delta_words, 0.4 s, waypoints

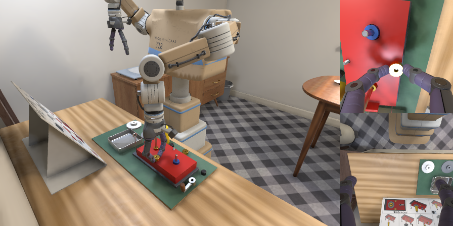R -252 184 1021, 0 100 0, 68 0 -73, 126, tips 0 -74 146, 0 74 147. L -49 452 539, 0 100 0, -60 0 -80, 18, tips 0 17 146, 0 -17 146. Base. Camera 522, 0 47 88, 100 0 0

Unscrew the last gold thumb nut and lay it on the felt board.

R right 0i500500500 L up 2 ccw 42 close 15t500481492i500527488 B500500500
